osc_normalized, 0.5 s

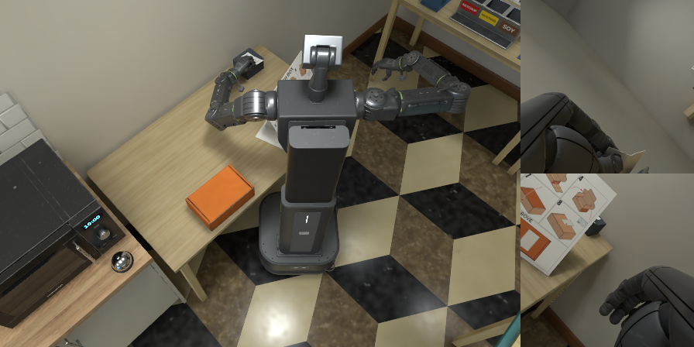R 440 -344 981, 10 15 -98, 56 81 18, 40, tips 13 13 104, 17 66 105, 3 66 105, -11 66 102, -23 68 92. L 614 237 889, 63 -53 -56, -43 36 -83, 0, tips 13 -37 103, 15 -45 106, 3 -44 104, -10 -43 102, -23 -42 92. Base. Camera -871 168 2437, 48 2 -87, 0 -100 -2

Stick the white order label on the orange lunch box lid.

[0.000, 0.000, 0.000, 0.000, 0.000, 0.000, -0.01, 0.000, 0.000, 0.000, 0.000, 0.000, 0.000, 0.000, 0.000, 0.000, 0.000, 0.000, 0.000, 0.000, 0.000, 0.000, 0.053, 0.108, 0.393, 0.000, 0.000, 0.000, 1.00, 0.005, -0.023, -0.015, -0.003, 0.016, -0.012, 0.002, 0.008, -0.005, 0.000, 0.010, -0.006, 0.000, 0.000, 0.000, 0.000, 0.000, 0.000]
